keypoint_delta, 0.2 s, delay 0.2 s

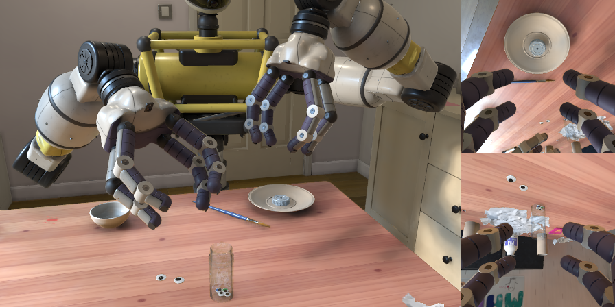R -84 303 662, 50 62 -61, 77 0 64, 75, tips 29 -51 235, 29 50 235, -29 50 235, -29 -51 235. L 118 273 918, -23 94 -25, 73 0 -68, 75, tips 30 50 234, 29 -50 234, -29 -50 235, -29 50 234. Camera 440, 0 32 95, 100 0 0

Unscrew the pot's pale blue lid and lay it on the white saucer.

done
